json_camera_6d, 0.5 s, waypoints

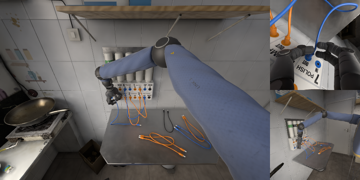R -179 106 937, 10 64 76, -83 48 -29, 4, tips 0 -14 159, 15 14 161, -15 12 160. Base. Head 7 31. Camera 773, 0 -86 -52
{"arm": {"position": [-0.179, 0.106, 0.937], "rotation": [0.550, 0.606, -0.574, -0.830, 0.477, -0.291], "gripper": 0.004, "thumb": [0.000, -0.014, 0.159], "index": [0.015, 0.014, 0.161], "middle": [-0.015, 0.012, 0.160]}, "base": [0.000, 0.000, 0.000], "head": [0.130, 0.537]}

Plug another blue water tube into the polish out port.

{"arm": {"position": [-0.179, 0.097, 0.950], "rotation": [0.547, 0.612, -0.572, -0.833, 0.470, -0.293], "gripper": 0.001, "thumb": [0.000, -0.009, 0.157], "index": [0.015, 0.009, 0.158], "middle": [-0.015, 0.007, 0.158]}, "base": [0.000, 0.000, 0.000], "head": [0.129, 0.538]}
